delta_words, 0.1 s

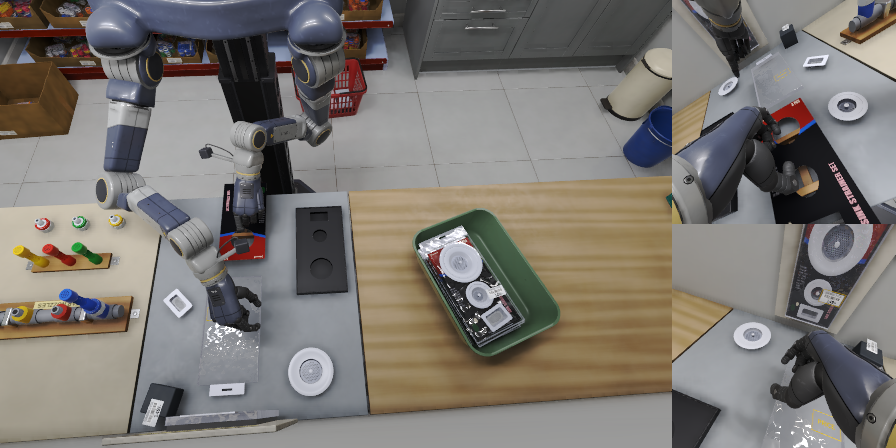R -169 854 197, 45 89 0, 6 -3 -100, 21, tips 15 22 124, 15 73 125, 6 43 74, -10 40 66, -22 39 60. L -242 899 474, -17 98 -1, -7 0 100, 30, tips 16 -16 107, 16 -78 107, 6 -44 74, -10 -40 66, -21 -39 60. Base. Camera 951, 2 89 45, 100 -2 0

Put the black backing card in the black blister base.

R right 40 down 15 near 29 tipright 2 open 1t500500500i499500500m499500500r499500500l500500500 L left 2 down 1 away 1 tipaway 0 open 1t500500500i500500500m500500501r500500500l501501500 B500500500
